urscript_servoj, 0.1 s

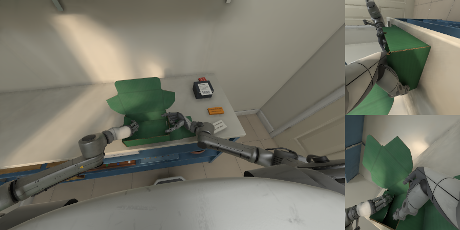R joints 10 41 -57 111 45 4 75, 470 -21 882, -10 99 -9, 99 10 -4, 61, tips 10 -2 134, 17 103 136, 7 47 81, -11 44 72. L joints 11 61 -62 118 -22 -18 -1, 496 199 848, 81 2 -59, 1 100 5, 47, tips 14 -25 134, 18 -93 135, 3 -83 135, -12 -75 132. Torso joints 792. Base. Head -8 56. Camera 114 -13 1479, 56 -8 -83, -14 -99 0
servoj([0.1794, 0.7153, -0.9920, 1.9331, 0.7834, 0.0645, 1.3007]) # right
rq_move(104) # right
set_thumb([0.010, -0.002, 0.134]) # right
set_index([0.017, 0.103, 0.136]) # right
set_middle([0.007, 0.047, 0.081]) # right
set_ring([-0.011, 0.044, 0.072]) # right
servoj([0.1926, 1.0622, -1.0756, 2.0557, -0.3815, -0.3173, -0.0106]) # left
rq_move(139) # left
set_thumb([0.014, -0.025, 0.134]) # left
set_index([0.018, -0.093, 0.135]) # left
set_middle([0.003, -0.083, 0.135]) # left
set_ring([-0.012, -0.075, 0.132]) # left
set_torso([0.792])
set_base([0.000, 0.000, 0.0000])
set_head([-0.1397, 0.9790])

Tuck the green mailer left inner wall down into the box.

servoj([0.1851, 0.7122, -1.0077, 1.9108, 0.7883, 0.0844, 1.2975]) # right
rq_move(95) # right
set_thumb([0.009, -0.005, 0.133]) # right
set_index([0.012, 0.105, 0.135]) # right
set_ring([-0.010, 0.044, 0.072]) # right
servoj([0.2172, 1.0524, -1.1123, 2.0124, -0.3704, -0.3547, -0.0236]) # left
rq_move(176) # left
set_thumb([0.014, -0.028, 0.133]) # left
set_index([0.025, -0.079, 0.135]) # left
set_middle([0.006, -0.075, 0.135]) # left
set_torso([0.789])
set_base([0.000, 0.000, 0.0001])
set_head([-0.1398, 0.9762])
